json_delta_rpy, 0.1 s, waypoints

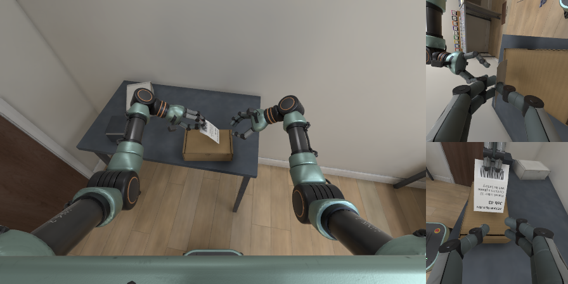R 614 -91 922, 15 75 -64, 98 -1 22, 25, tips 0 -22 146, 12 21 146, -12 21 146. L 603 45 955, -1 -85 -53, 0 53 -85, 0, tips 0 6 144, 12 -6 147, -12 -7 146. Base. Head 0 55. Camera 127 0 1523, 57 0 -82, 0 -100 0

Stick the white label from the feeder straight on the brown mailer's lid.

{"right": {"position": {"x": -0.7, "y": 0.1, "z": -0.8}, "rotation": {"roll": 0.0, "pitch": -0.1, "yaw": 0.0}, "thumb": {"thumb_x": 0.0, "thumb_y": -0.3, "thumb_z": 0.1}, "index": {"index_x": 0.0, "index_y": 0.2, "index_z": 0.4}, "middle": {"middle_x": 0.0, "middle_y": 0.5, "middle_z": 0.0}}, "left": {"position": {"x": -1.4, "y": -7.9, "z": -27.3}, "rotation": {"roll": 0.3, "pitch": 0.0, "yaw": 0.3}, "thumb": {"thumb_x": 0.0, "thumb_y": -8.2, "thumb_z": -4.0}, "index": {"index_x": 0.0, "index_y": 10.4, "index_z": -4.9}, "middle": {"middle_x": 0.0, "middle_y": 9.5, "middle_z": -4.6}}, "base": {"forward": 0.2, "left": 0.1, "turn_left": 0.0}, "head": {"pan": 0.7, "tilt": 0.1}}
